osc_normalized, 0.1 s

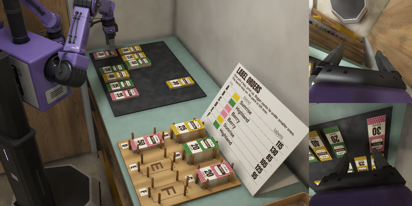R 533 -27 959, 1 -2 -100, 57 82 -1, 69. L 310 130 935, 0 0 -100, 26 97 0, 94. Base. Camera -640 -1158 1831, 64 46 -62, 58 -81 0

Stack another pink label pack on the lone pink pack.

[0.029, 0.084, -0.051, 0.000, 0.000, 0.000, -0.46, 0.000, 0.000, 0.000, 0.000, 0.000, 0.000, -1.00, 0.000, 0.000, 0.000]
